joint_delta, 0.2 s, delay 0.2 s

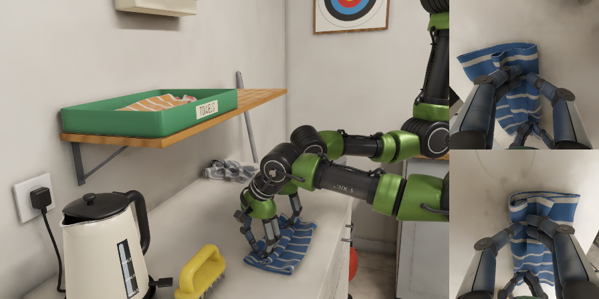R joints -39 1 98 -23 -68 -142, 449 27 19, -2 0 -100, -100 -6 2, 6, tips 0 -12 145, 12 11 146, -12 11 146. L joints -4 -10 110 9 -62 166, 456 179 19, -3 1 -100, 96 -28 -3, 7, tips 0 12 145, 12 -11 146, -12 -11 146. Torso joints 760. Base. Camera 164 905 482, 44 -86 -26, -89 -44 -5

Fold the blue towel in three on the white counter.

R500500496500503502508t500493500i500505501m500506501 L501499496501504498506t500505500i500494500m500494501 B500500500
